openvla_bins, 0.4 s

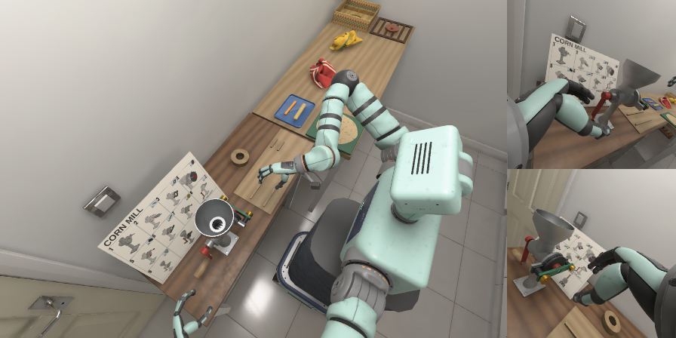R 54 50 789, -40 64 66, -91 -38 -19, 50, tips 13 8 105, 18 71 105, 3 71 105. L -155 385 670, 58 -45 68, 79 52 -33, 55, tips 13 -5 105, 17 -72 105, 3 -73 105. Base. Camera 982, 0 -51 -86

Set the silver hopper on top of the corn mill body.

147 111 147 124 124 124 158 128 128 128 128 128 128 128 128 128 128 128 128 128 128 128 174 128 128 128 128 128 128 128 128 128 128 128 128
